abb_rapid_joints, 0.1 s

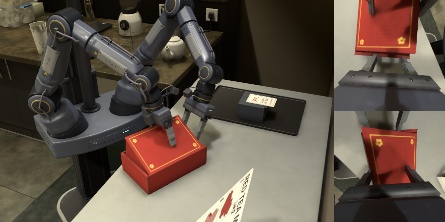R joints -52 43 -23 90 0 47 -59, 468 67 106, 18 15 -97, 98 2 18, 90. L joints 10 26 6 99 3 54 -94, 465 181 84, 2 -43 -90, -100 -4 0, 69. Torso joints 448. Base. Camera 1287 -464 796, -71 48 -51, 57 82 -3
T_ROB_R: MoveAbsJ [-51.8,42.9,-23.2,90.0,0.4,47.4,-59.4], vmax, fine, tool0;
T_ROB_R: g_MoveTo 90.4;
T_ROB_L: MoveAbsJ [9.7,26.2,6.4,99.2,3.0,54.2,-93.7], vmax, fine, tool0;
T_ROB_L: g_MoveTo 69.4;
Set_torso [447.8];
Set_base [0.0,0.0,0.0];

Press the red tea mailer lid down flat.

T_ROB_R: MoveAbsJ [-51.1,43.5,-22.9,89.3,0.9,48.3,-59.7], vmax, fine, tool0;
T_ROB_R: g_MoveTo 89.7;
T_ROB_L: MoveAbsJ [9.2,27.1,5.7,100.0,1.7,52.6,-93.0], vmax, fine, tool0;
T_ROB_L: g_MoveTo 69.6;
Set_torso [446.4];
Set_base [0.1,-0.1,0.0];
